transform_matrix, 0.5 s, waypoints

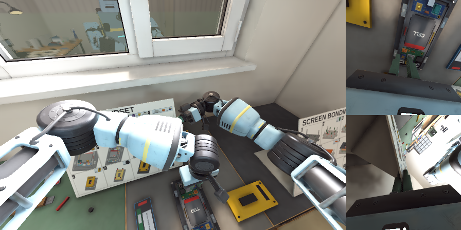R 539 -5 172, -38 89 -26, -84 -21 50, 3. L 356 -92 50, 0 -1 -100, -25 97 0, 19. Base. Head -3 41. Camera 191 -4 535, 75 -4 -66, -5 -100 0
right matrix: -0.388 -0.838 -0.384 0.539 -0.413 -0.215 0.885 -0.005 -0.824 0.502 -0.263 0.172; gripper: 0.003
left matrix: -0.967 -0.254 -0.004 0.356 -0.254 0.967 -0.005 -0.092 0.005 -0.004 -1.000 0.050; gripper: 0.019
base: 0.000 0.000 0.000
head: -0.050 0.720

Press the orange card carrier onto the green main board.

right matrix: -0.392 -0.839 -0.377 0.541 -0.417 -0.203 0.886 -0.011 -0.820 0.504 -0.270 0.193
left matrix: -0.946 -0.324 -0.003 0.361 -0.324 0.946 0.017 -0.068 -0.003 0.017 -1.000 0.081; gripper: 0.022
